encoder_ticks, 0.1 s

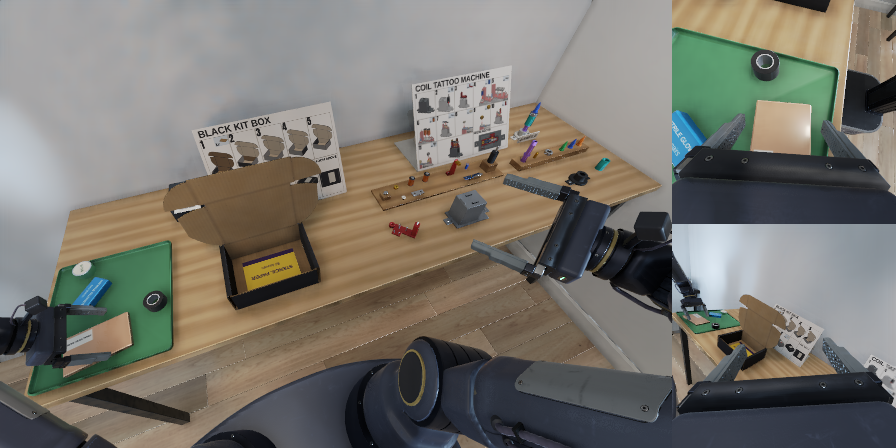R joints 26 -26 -50 122 52 92 33, 230 -363 403, 84 53 -12, 53 -74 40, 110. L joints 29 49 -23 77 35 69 36, 454 409 45, 10 -59 -80, -99 -16 0, 110. Torso joints 539. Base. Camera 42 -26 747, 58 -22 -78, -36 -93 0
2343,1755,1478,3440,2637,3095,2421,110,2380,2605,1790,2929,2447,2832,2456,110,539,0,0,2048

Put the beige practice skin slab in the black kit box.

2343,1755,1478,3440,2637,3095,2421,110,2384,2630,1799,2931,2457,2805,2445,110,539,0,0,2048
